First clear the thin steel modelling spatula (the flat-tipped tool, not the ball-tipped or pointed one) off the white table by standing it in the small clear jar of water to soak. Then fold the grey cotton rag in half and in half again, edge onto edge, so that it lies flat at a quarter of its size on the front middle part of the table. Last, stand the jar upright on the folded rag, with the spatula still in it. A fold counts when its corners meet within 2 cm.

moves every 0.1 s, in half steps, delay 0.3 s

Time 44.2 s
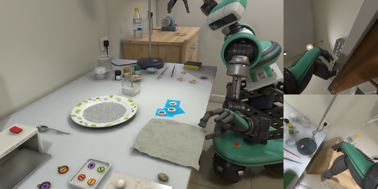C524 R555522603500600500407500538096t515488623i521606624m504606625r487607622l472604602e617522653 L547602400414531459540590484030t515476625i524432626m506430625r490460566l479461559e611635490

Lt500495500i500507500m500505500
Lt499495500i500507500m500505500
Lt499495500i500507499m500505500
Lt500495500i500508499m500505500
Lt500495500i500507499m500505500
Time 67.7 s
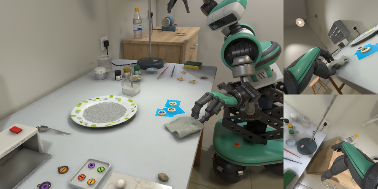C524 R555522603500600500407500538096t515488623i521606624m504606625r487607622l472604602e617522653 L545597411433567467560574530028t515474625i524432626m506432625r490460566l478460558e629634487

L494448499514492475500
L485450494516490471500
L478454491516490471500
L476462490516490473500
L478472491513492480500
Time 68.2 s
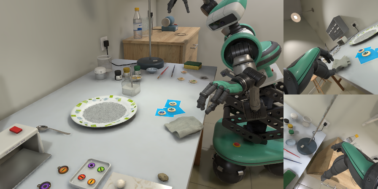C524 R555522603500600500407500538096t515488623i521606624m504606625r487607622l472604602e617522653 L549588413444577470568563537026t515474624i524433626m506433625r490460566l478461559e631627478

L485482494508496487500
L493490497503498493500
hold
hold
hold
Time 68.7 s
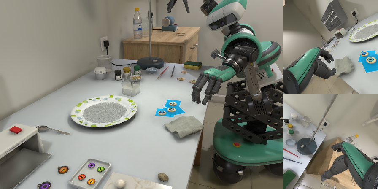C524 R555522603500600500407500538096t515488623i521606624m504606625r487607622l472604602e617522653 L545580411464590477576543549026t515474624i524433626m506433625r490460566l478460559e624612463

L489502498t500506500i500495500m500494500
L474504492500498500500i500494500
L455508487500496500500
L439512484500496498500
L428516481500496498500
